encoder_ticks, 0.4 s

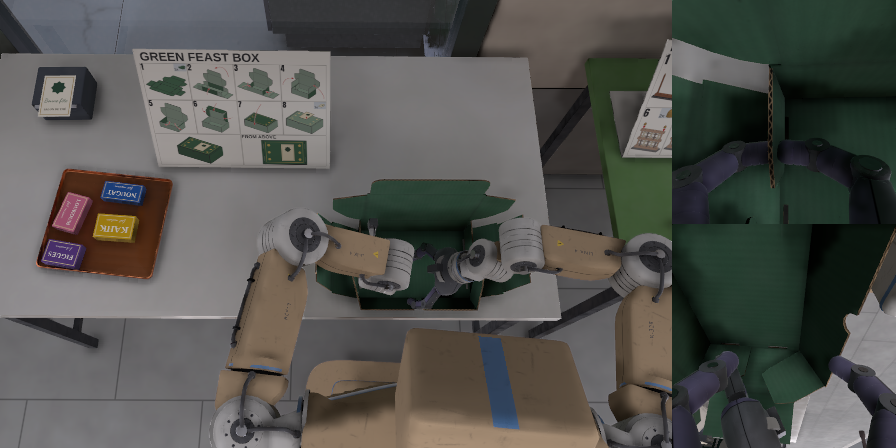R joints 83 17 -91 106 -60 -11 -7, 345 6 107, 6 47 -88, -100 -1 -7, 76, tips 0 -47 146, 0 46 147. L joints 92 -3 -121 96 -72 -32 -74, 436 115 40, 51 12 -85, 9 -99 -9, 0, tips 0 2 128, 0 -13 128. Torso joints 491. Base. Camera 29 160 1297, 34 1 -94, 5 -100 1
2991,2239,1017,3258,1360,1924,1968,76,0,-47,146,0,46,147,3096,2012,668,3142,1226,1687,1211,0,0,2,128,0,-13,128,491,0,0,2048

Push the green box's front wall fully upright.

2932,2208,983,3297,1381,1833,1996,77,0,-47,146,0,46,147,3086,2012,654,3158,1234,1646,1228,0,0,-12,117,0,11,114,491,0,0,2048
